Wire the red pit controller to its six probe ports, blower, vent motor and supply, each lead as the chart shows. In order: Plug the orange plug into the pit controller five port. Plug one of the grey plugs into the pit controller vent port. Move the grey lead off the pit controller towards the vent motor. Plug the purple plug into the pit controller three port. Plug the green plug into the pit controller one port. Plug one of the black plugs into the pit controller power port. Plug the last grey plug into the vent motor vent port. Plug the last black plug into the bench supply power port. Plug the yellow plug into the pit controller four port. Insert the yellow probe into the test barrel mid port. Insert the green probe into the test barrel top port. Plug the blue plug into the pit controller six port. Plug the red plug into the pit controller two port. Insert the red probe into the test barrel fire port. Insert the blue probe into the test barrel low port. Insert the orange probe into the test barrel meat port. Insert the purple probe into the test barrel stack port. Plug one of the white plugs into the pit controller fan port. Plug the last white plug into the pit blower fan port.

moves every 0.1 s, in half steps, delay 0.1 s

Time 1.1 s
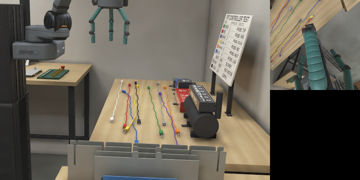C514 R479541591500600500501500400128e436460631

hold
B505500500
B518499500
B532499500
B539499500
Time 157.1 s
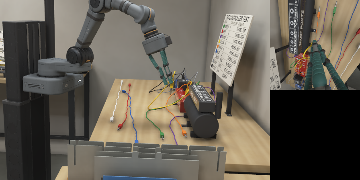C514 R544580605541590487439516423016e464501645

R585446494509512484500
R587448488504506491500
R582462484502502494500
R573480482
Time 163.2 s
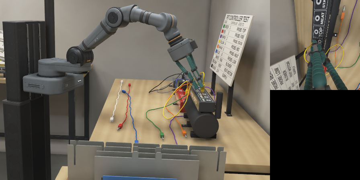C514 R575583601551585488436529429016e484517637

hold
hold
R500500500
R492488501
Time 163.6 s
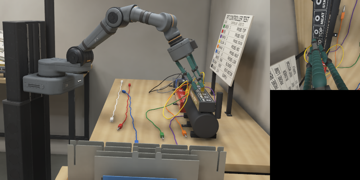C514 R575583601551585488436529429027e484517637

R478472503
R456456502
R437450500498498503500
R431456496493490510500
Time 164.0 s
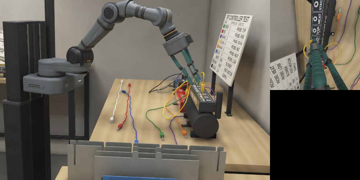C514 R568576601551585487436528429027e479512639

R432468491488482519500
R443482490485478524500
R457492490484474525500
R466498489485474526500
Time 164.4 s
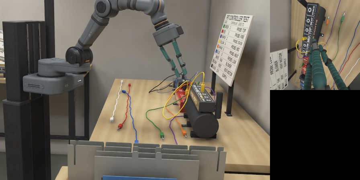C514 R554569599542589485444513418027e472506640

R471502488485476526500
R474506488485476526500
R474508488485474526500
R474510488485474526500
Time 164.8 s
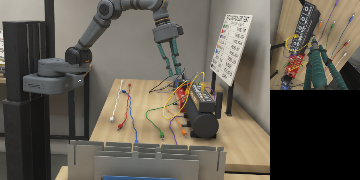C514 R548570597528594481461493408027e475508638

R475510486485474526500
R478512486485476524500
R480514487485476524500
R480516487485474524500
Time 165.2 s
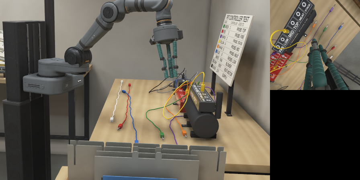C514 R542572593514595474482477404027e478511637

R482518487485474524500
R482520487485474524500
R485520486483474522500
R486520485483474522500
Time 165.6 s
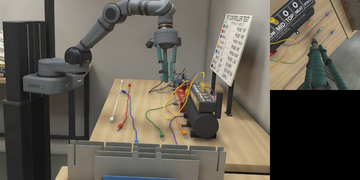C514 R538576590504593464507464407027e481512639

R488522486483474522500
R490524487483474520500
R491524488483474520500
R491524488482476521500
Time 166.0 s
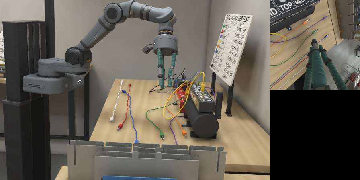C514 R536581587498588452532455417027e482512642

R492528487480476520500
R494528488480474520500
R494526488480474520500
R496528489480476520500
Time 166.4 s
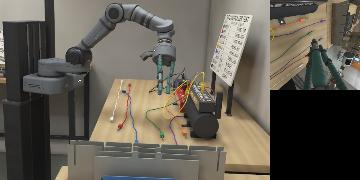C514 R534587584496579438555450433027e483512645

R497530490482476521500
R498530489482476521500
R497530488482476521500
R497538488482476521500
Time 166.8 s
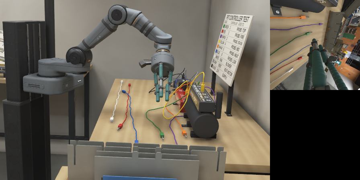C514 R534594581497568427573452452027e485514647

R501548486482476521500
R499560484488482516500
R498568483493490510500
R498560486
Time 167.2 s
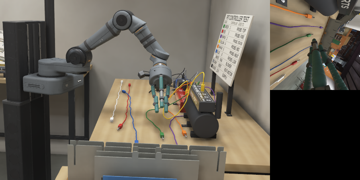C514 R533606578500559419586458470027e491519647

R502548491500498500500
R501534496
R500522497
R498510499
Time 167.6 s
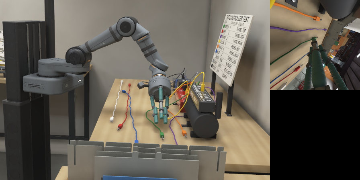C514 R533615576501558419586459471027e495527645

hold
hold
hold
R501500488
R500500477
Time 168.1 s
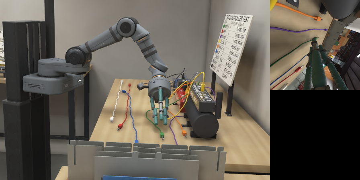C514 R533616576501558419586459471027e496527645

R498504466500498500500
R500506460502496501500
R500512460500496503500
R501520466500496500500
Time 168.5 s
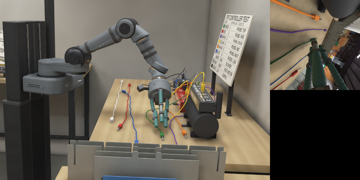C514 R533617569502559419587459472027e495528640

R501522478
R500518490
R501512498
R500508500
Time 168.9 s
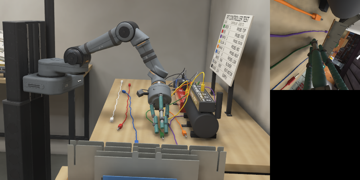C514 R533621564503559419587459474027e496532636

hold
hold
hold
R500500500500500500472
hold
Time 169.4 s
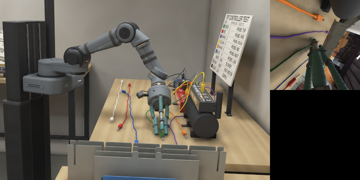C514 R533622564503559419587459474027e496533635

hold
hold
hold
hold
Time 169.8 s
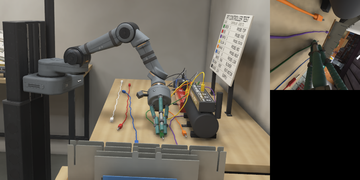C514 R533622564503559419587459474017e496533635

hold
hold
hold
hold
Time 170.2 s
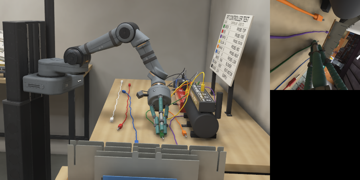C514 R533622564503559419587459474016e496533635

R504480505
R507460510
R514444511506506495500
R519436504511514488500
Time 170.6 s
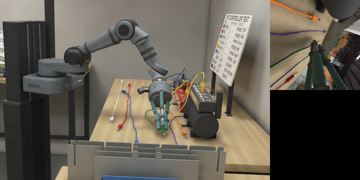C514 R534616566503559419587459473016e495530637

R517442500516518485500
R514452501519520482500
R512462501518522479500
R506468502518522479500
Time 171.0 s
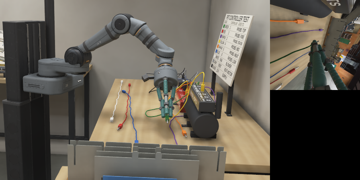C514 R538604566500569428576453455016e491523637

R503472502518522479500
R500474503520522480500
R498476506520522480500
R496476509520522480500
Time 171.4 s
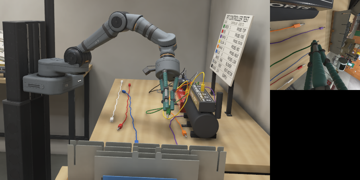C514 R539598567500579439559451436016e488521635

R493478510518522479500
R492478511520524480500
R490478513521522478500
R488482516520522480500
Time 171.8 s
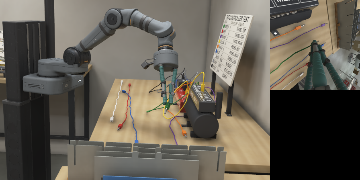C514 R537593570503588452539454420016e483518632

R485482516518522479500
R488482519518522479500
R488482519520522480500
R488482519520522480500
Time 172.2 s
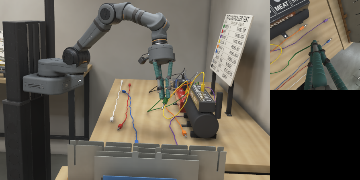C514 R535589574511593464518462409016e477513630

R490484520521522478500
R492482521521522478500
R494480521520522480500
R497482520520520480500
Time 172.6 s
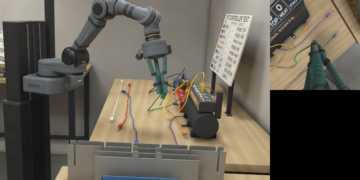C514 R533585578521595476496476403016e469508629

R502482521521522478500
R506480519520522477500
R508478519518520479500
R511480518520520480500
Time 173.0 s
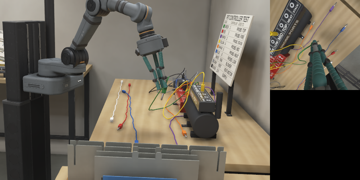C514 R533580582533593486477493403016e463504629

R517480518520522480500
R524478515520522477500
R531476516520520477500
R539474514518520479500
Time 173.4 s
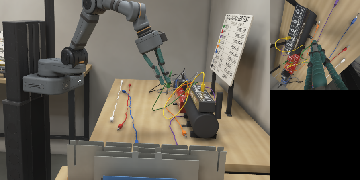C514 R538576586546589493462513408016e459502629

R559468512518520479500
R579464512517520480500
R592470507511514488500
R598476503505506494500
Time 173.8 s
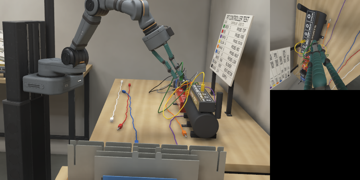C514 R552568589557582497451531418016e462504628

R591490496
R576502492
R558512493
R538520496
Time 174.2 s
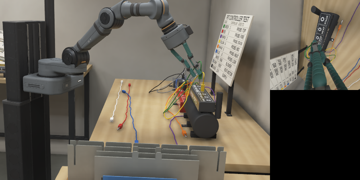C514 R570568589557582498451532419016e478517623

R522518497500500497500
R510514497
hold
hold
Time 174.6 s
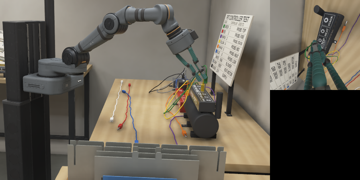C514 R574572589558581498451533419016e482523622

hold
hold
R501502498
R501504498
R500506500
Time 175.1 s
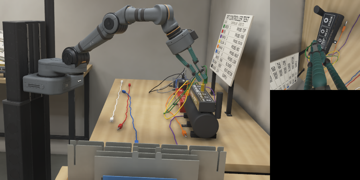C514 R574572588558581497451533419016e482523622

R498508499
R500508500
R500510500
R500512500
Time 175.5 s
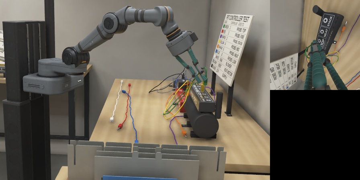C514 R574573588558581497451533419016e482522622

R500510500
R499510502
R499510502
R500510500
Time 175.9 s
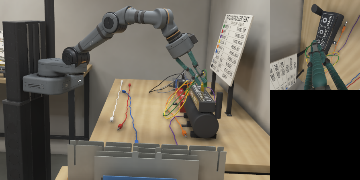C514 R574576588558581497451533419016e481522622

R501510498
R500512500
R500512500
R500510500
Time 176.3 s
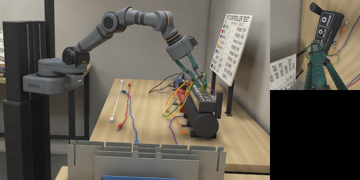C514 R574578588558581498451533419016e481521622

R500514500
R500518500
R500520500
R500516500
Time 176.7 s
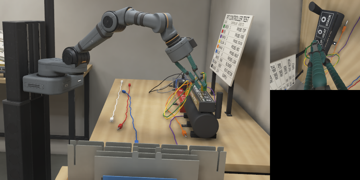C514 R574580588559581497451533419016e481521623

R500518500
R500524500
R500526500
R500530500
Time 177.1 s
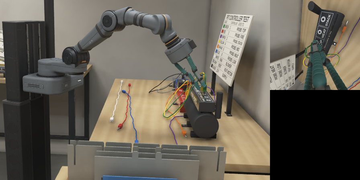C514 R574580588560580497452533419016e480520623

R500534500
R500538500
R500536500
R499534502
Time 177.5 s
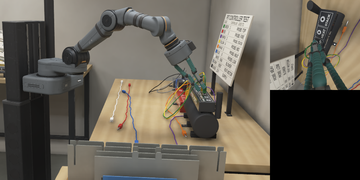C514 R574582588560580497452533419016e480520623

R499534502
R499536502
R497542500
R497546500
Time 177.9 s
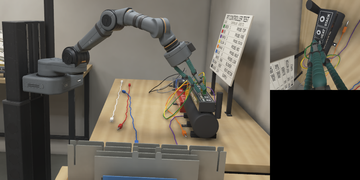C514 R574583588561579496452533419016e480520623

R505506496500500503500
hold
hold
R504504498
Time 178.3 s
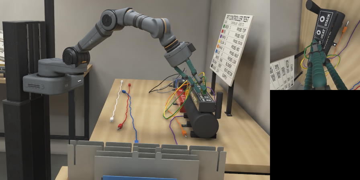C514 R574583588561579497452533419016e480519623

hold
hold
R501502498
hold
hold
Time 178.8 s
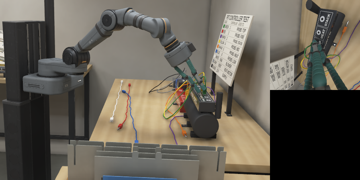C514 R574583588561579496452533419016e480519623

hold
R500500500
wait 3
R500500500500500500511
hold
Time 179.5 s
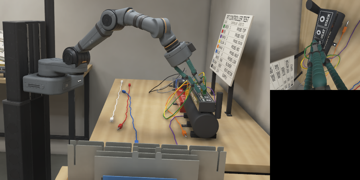C514 R574583588561579496452533419016e480519623

hold
hold
R497500500
R488490503
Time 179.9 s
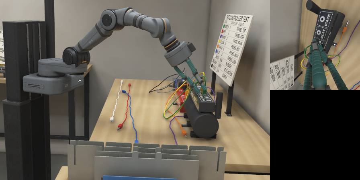C514 R574583588561579496452533419027e480519623

R473480510
R454474525
R439476544
R432488561504502505500
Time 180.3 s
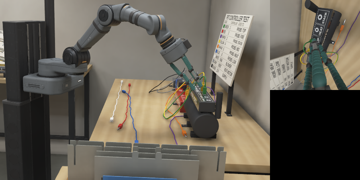C514 R568580591561579496452533419027e474512626

R428500573509506512500
R428510579513508520500
R436518579518510526500
R444522575520514530500
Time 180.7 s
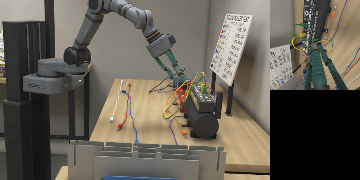C514 R552578606556583498447534422027e463502638

R451522568519514532500
R454524568519514532500
R455524566520514530500
R458526569520514530500
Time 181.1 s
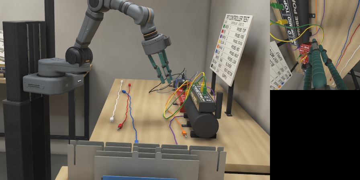C514 R541583621537593505432531433027e463500645

R459528572522516531500
R460528573522516531500
R460528573520514530500
R464528575520514530500
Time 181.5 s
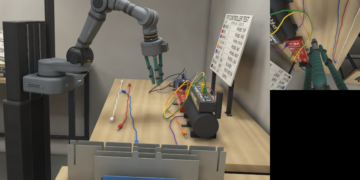C514 R531589637517597517419523446027e467501648

R464528575520514530500
R465526576520514530500
R466524575520514527500
R469524574520512527500
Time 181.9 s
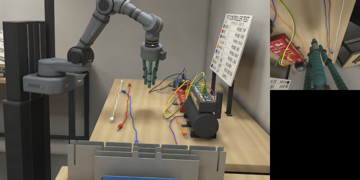C514 R523594653497595530410511458027e472504651

R469522574521512528500
R470522573521514528500
R472520574521514528500
R472516574520512527500
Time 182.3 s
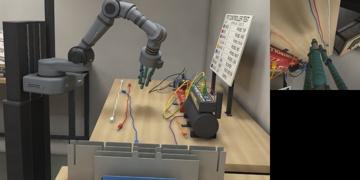C514 R515600670481587545405496468027e479508652

R473516572520512527500
R474514571520514527500
R477512570521514528500
R478512569521514526500
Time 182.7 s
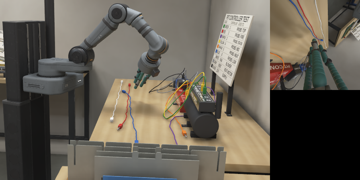C514 R509603686469574559405479476027e486513654

R477512570521514526500
R473514580518512526500
R470518587518512523500
R472524581511508516500
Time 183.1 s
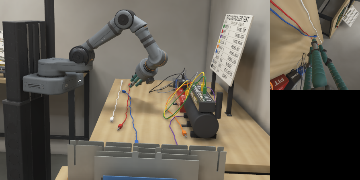C514 R503606702461557572409463481027e493520657

R478528566505504506500
R484530545
R491532526
R496526512
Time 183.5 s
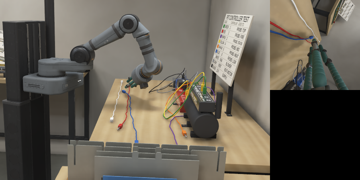C514 R498612717460549577412457482027e498524664

R498518506
R499510502
hold
hold
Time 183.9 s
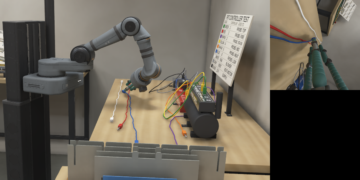C514 R497616719460550577412457482027e499527665

R496500509
R490500520
R484502531498502499500
R481504536499506502500
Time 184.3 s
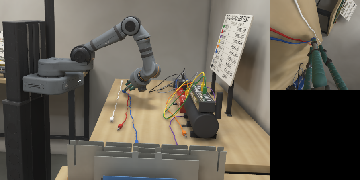C514 R496616721460550577411457482027e499526667

R481512536499506502500
R483520532500504500500
R490522520
R496520509
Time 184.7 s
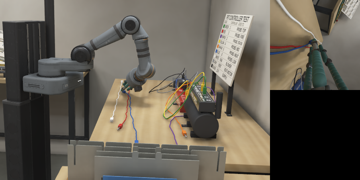C514 R492619729463550578411457486027e499526672

R499512502
R500508500
hold
hold
